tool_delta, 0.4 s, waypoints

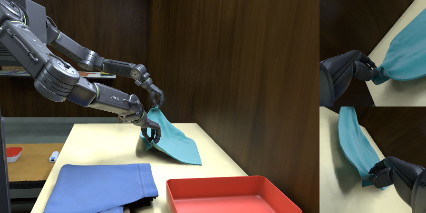R -22 386 1033, 8 99 7, 77 -11 62, 0, tips 11 39 101, 20 50 105, 4 51 106, -11 45 102, -23 45 92. L 0 322 1389, 4 100 0, -100 4 7, 0, tips 14 -39 102, 18 -51 106, 2 -47 104, -10 -43 102, -23 -45 92. Base. Camera 454, 1 23 97, 100 -4 0

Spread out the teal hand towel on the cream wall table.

R494515444505500507500t506528481i496478490m500487494r500498499l500500500 L499511468498501506500t505469479i499524489m502508496r500500500l500500500
